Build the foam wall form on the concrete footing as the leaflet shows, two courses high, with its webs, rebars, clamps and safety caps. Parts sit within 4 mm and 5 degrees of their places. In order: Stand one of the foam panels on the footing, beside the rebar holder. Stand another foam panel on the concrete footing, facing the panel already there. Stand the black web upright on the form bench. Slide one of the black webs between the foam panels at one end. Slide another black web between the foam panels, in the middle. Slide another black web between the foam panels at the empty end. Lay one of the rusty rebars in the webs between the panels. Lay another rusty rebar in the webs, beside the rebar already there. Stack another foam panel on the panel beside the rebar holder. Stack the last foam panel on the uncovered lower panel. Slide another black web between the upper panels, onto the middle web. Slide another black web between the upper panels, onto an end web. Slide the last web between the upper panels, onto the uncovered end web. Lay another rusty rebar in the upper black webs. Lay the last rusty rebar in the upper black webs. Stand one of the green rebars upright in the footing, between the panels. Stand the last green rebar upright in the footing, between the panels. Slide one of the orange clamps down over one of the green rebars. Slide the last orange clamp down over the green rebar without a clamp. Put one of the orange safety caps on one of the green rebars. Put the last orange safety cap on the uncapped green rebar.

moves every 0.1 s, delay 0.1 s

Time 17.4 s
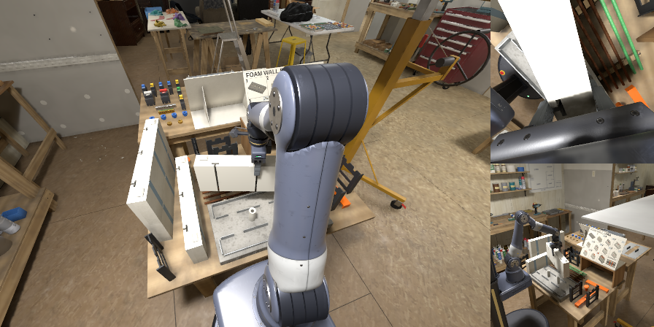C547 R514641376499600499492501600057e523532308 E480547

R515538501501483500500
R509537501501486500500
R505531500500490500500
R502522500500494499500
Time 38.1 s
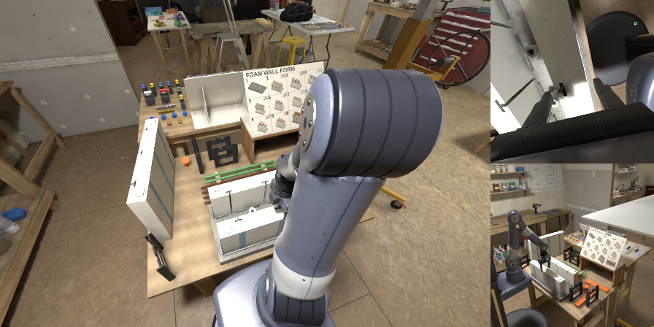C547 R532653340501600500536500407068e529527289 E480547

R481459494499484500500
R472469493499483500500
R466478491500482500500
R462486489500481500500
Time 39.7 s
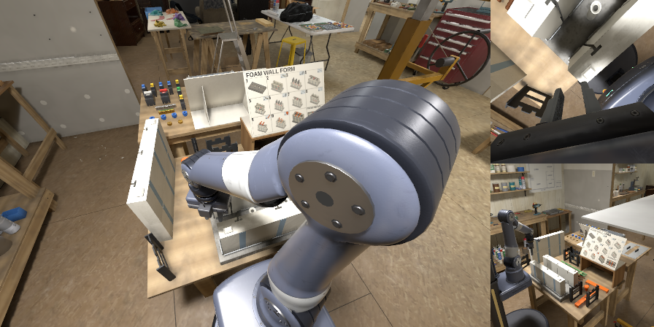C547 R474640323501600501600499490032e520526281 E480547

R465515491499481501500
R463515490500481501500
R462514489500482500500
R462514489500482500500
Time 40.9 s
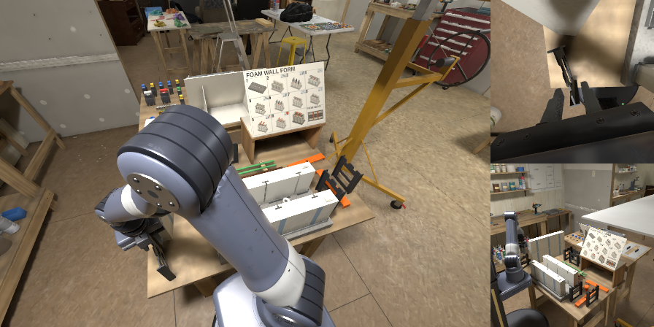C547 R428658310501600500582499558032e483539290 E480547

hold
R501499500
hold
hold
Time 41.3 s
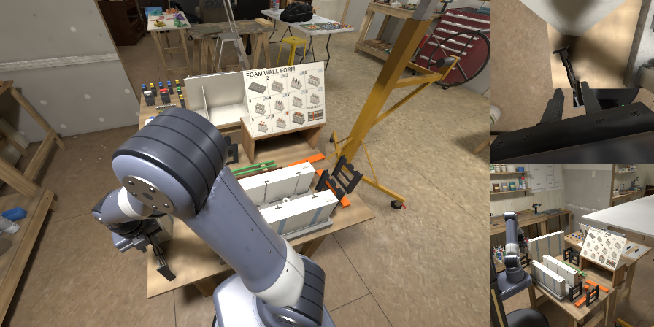C547 R427659310500600500581500559032e483539290 E480547

hold
hold
R502499500
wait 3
R501501500
R500504500
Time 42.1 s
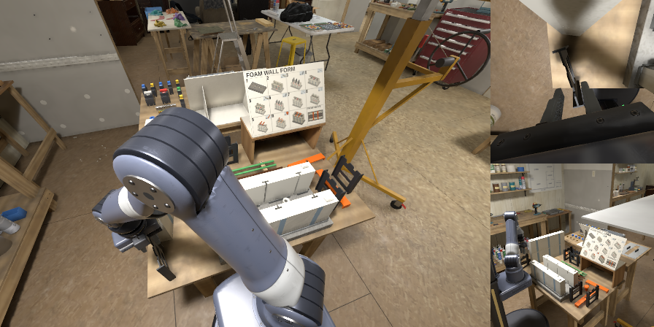C547 R427658310500600500581500559032e483539290 E480547

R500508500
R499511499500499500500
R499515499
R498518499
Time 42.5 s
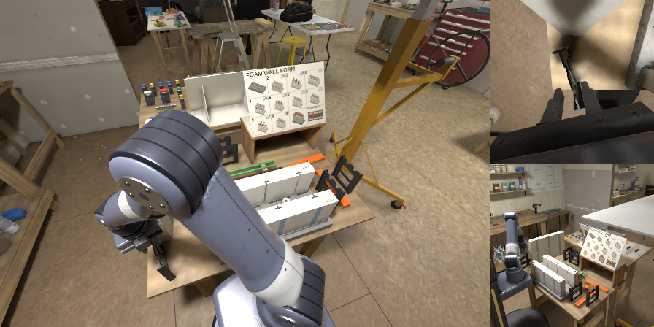C547 R426663310500600500581500559032e480541291 E480547

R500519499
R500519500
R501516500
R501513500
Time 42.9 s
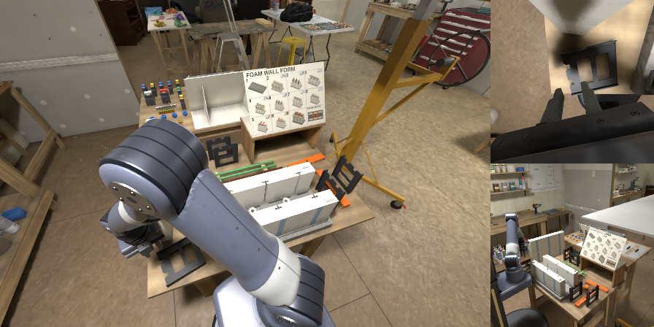C547 R426671309500600500581500559032e474546293 E480547

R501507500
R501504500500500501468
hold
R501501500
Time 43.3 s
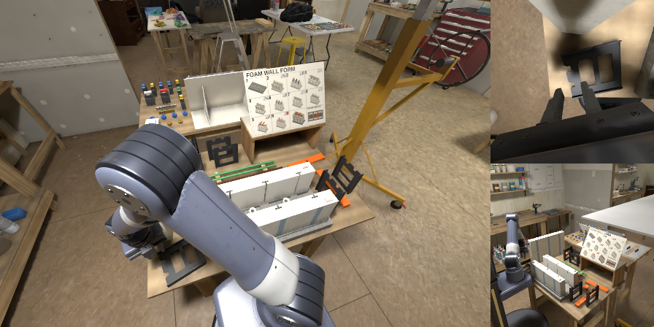C547 R426675309500600500581500559023e473547293 E480547

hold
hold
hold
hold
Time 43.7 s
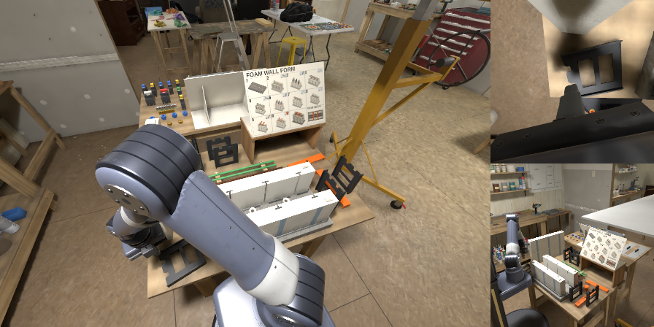C547 R426675309500600500581500559000e473547293 E480547

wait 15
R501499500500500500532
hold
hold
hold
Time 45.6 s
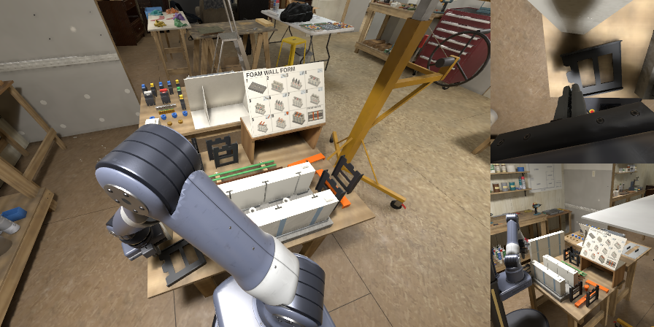C547 R426675309500600500581500559012e473547293 E480547

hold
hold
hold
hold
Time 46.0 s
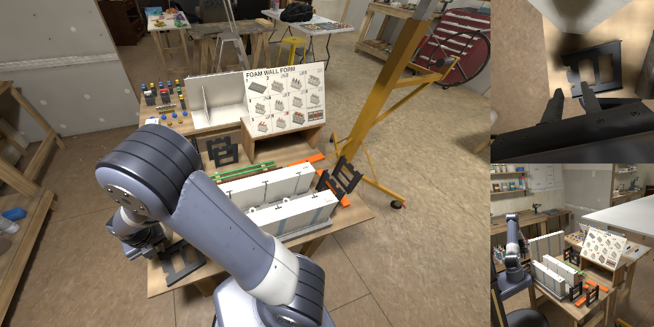C547 R426675309500600500581500559032e473547293 E480547

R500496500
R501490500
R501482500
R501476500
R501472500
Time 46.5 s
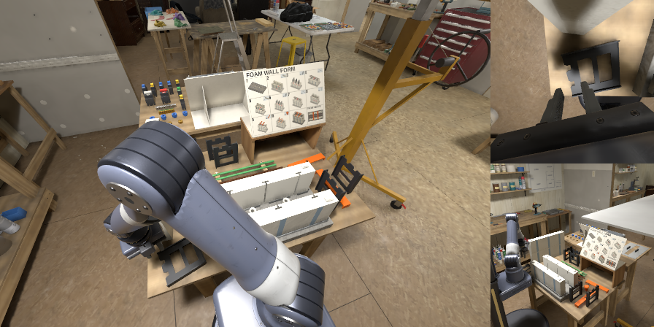C547 R426669309500600500581500559032e477543292 E480547

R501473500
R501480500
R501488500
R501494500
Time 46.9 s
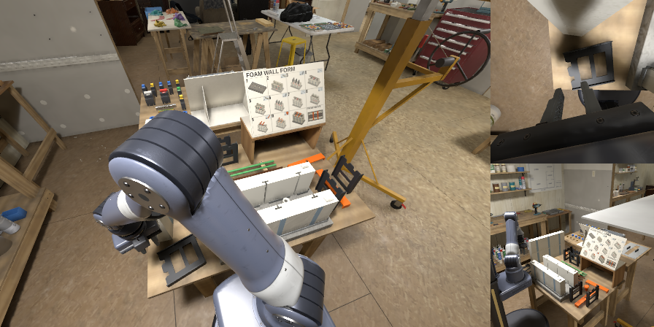C547 R426659309499600500581500559032e482539290 E480547

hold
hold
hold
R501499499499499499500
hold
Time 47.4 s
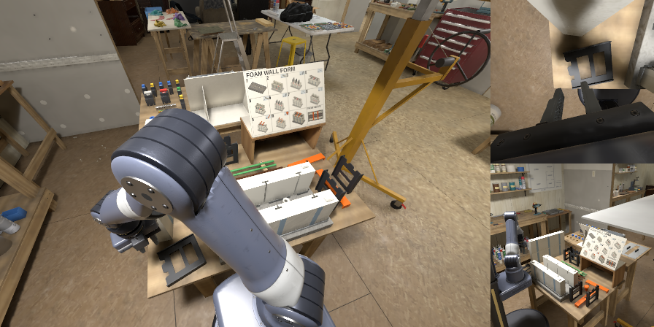C547 R426659309500600500580500560032e482539290 E480547

R501500500500500500500
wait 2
R501501499500502500500
R501503498501504501500
R502506497502507502500
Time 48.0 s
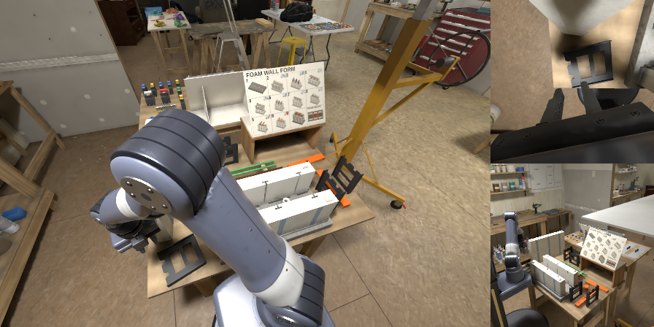C547 R426659309500600500581500558032e482540290 E480547

R503508497503509502500
R503511497504513502500
R503512496505515503508
R503512495506516503500
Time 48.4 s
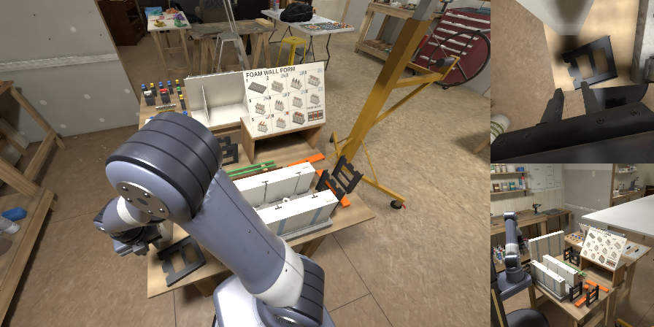C547 R427664308498600505590500544032e481540288 E480547

R503511496506517502500
R503510497506517502500
R504510497506517502500
R503510496507517501500
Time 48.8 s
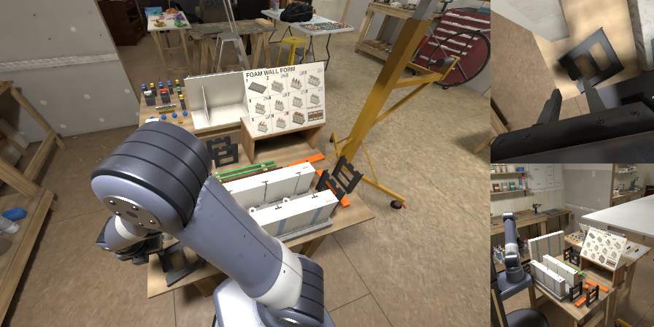C547 R428669306497599515598500520040e477542286 E480547

R503510496507517501500
R504510497506517501500
R505510497506517500500
R504509497506517499500
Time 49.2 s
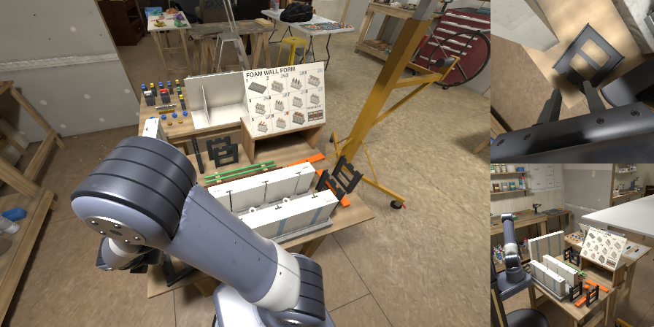C547 R429673304501597525600500494040e472545283 E480547

R504509497506517499500
R504509497506517499500
R505509496506517498500
R505509496506517498500
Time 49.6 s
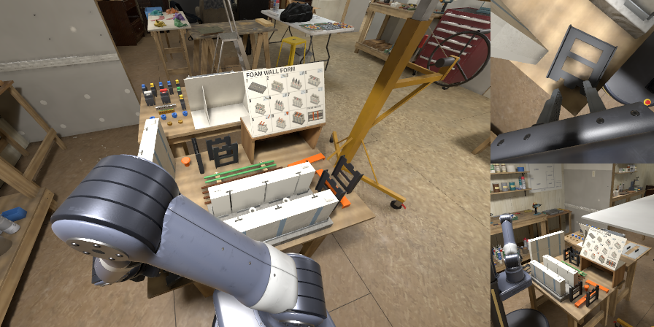C547 R431678303511594533595500468040e466550280 E480547

R505510496506517497500
R505510495506517497500
R506510495505516497500
R506510495505516496500
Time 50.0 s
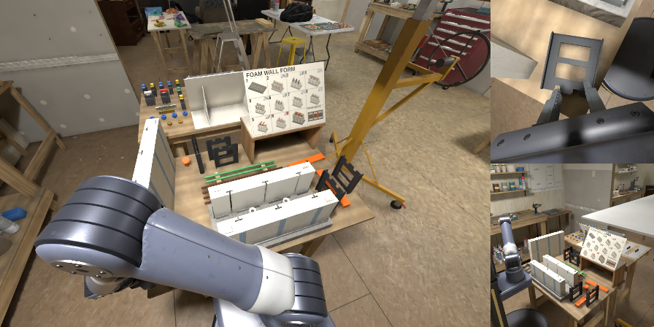C547 R433682301524590537583500445040e460556278 E480547

R505511494505517496500
R505511494504516496500
R506511494504516496500
R506511494503514496500
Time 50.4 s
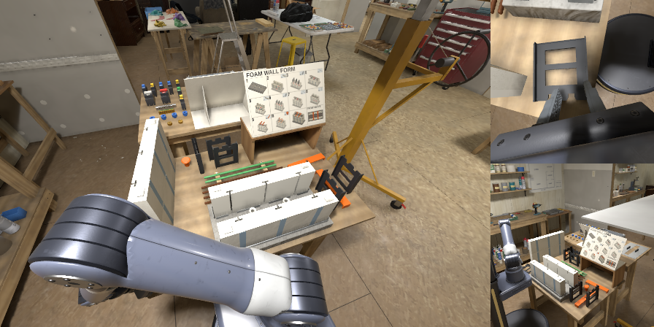C547 R435687299539585535567500426040e454564277 E480547

R505510495502511497500
R503507496502508498500
R502504498501505499500
hold
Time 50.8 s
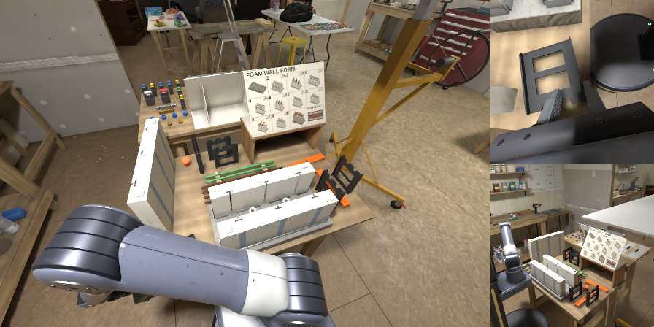C547 R437691296548582532555501416040e450569277 E480547

R501499500
R501499500500500500500
hold
R501500500
R502502501
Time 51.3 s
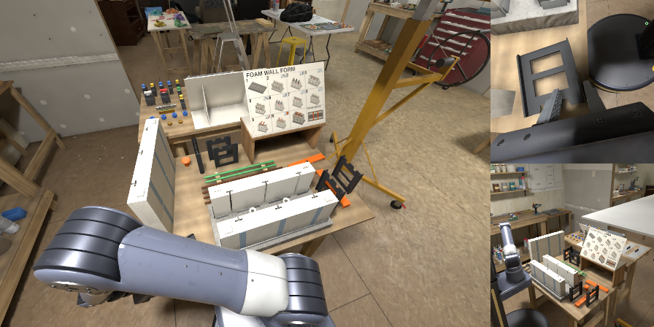C547 R437691296548582531554500416040e450569277 E480547

R505505502
R510509505
R513513507500499500500
R514515507
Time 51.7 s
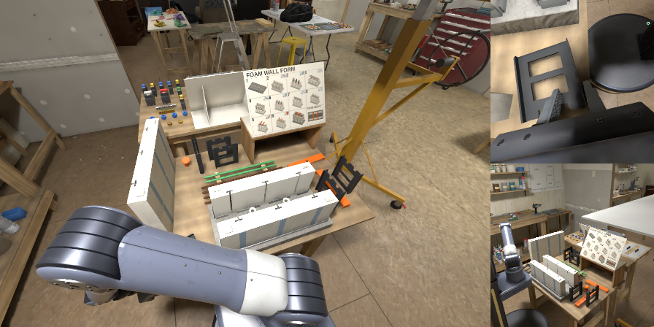C547 R440695298548582531554500416040e449571278 E480547

R512515506
R509512505
R505508503
R503503502
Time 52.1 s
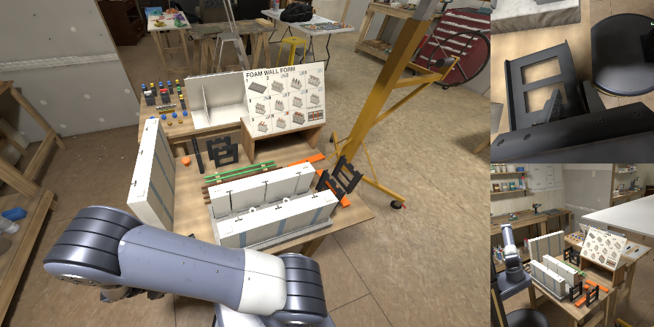C547 R444701300548582531555500416040e448574280 E480547

hold
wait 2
R500500500
R501501500
R501502500
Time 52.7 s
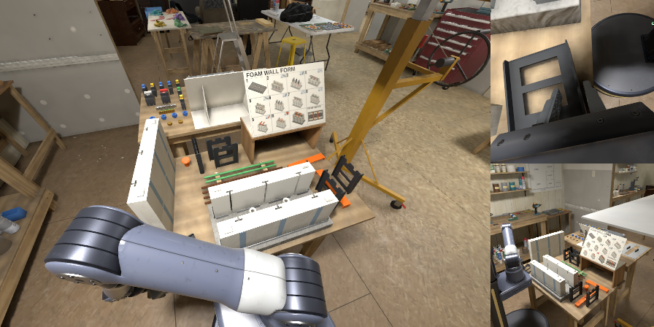C547 R444701301548582531555500416040e448574280 E480547

R502503500
R502504501
R501504501
R501504500
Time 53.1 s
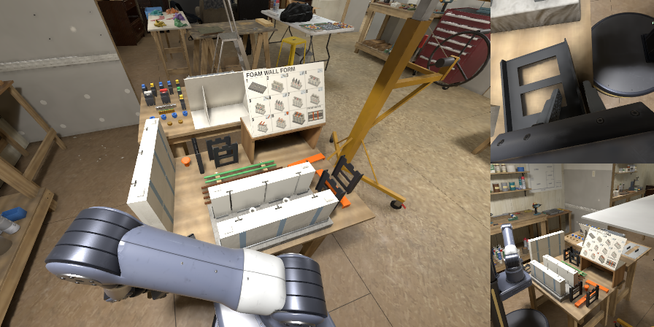C547 R445703301548582531555500416040e447576281 E480547

R501504500
R501499500
hold
hold
